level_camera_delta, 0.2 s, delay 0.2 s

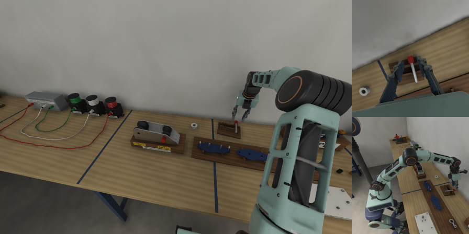R 392 519 638, 10 97 23, 94 -1 -34, 44. Base. Camera 615, 0 64 77, 100 0 0

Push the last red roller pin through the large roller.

R504533512500499500500 B500500500
